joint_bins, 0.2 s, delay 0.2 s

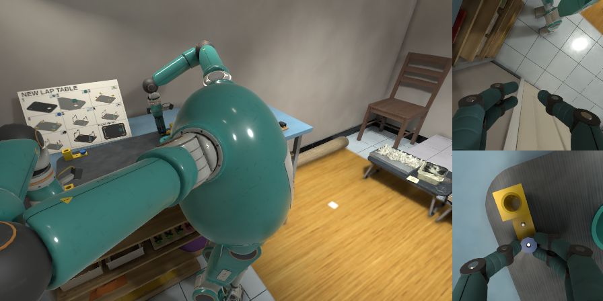R joints 97 96 -104 111 97 -68 -83, 381 -423 888, -7 -4 -100, -42 91 -1, 15, tips 0 -17 145, 12 16 146, -12 14 146. L joints 77 104 -53 136 -72 85 -146, 307 315 1016, 0 -1 -100, -94 34 -1, 27, tips 0 23 145, 12 -21 147, -12 -21 147. Torso joints 466. Base. Camera -116 626 1466, 13 -83 -54, -99 -15 -1

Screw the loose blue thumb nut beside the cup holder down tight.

125 129 132 129 127 127 212 1 128 127 129 128 128 128 128 129 129 128 128 128 128 128 128 128 55 128 128 128 128 128 128 128 128 128 128 128 128 128
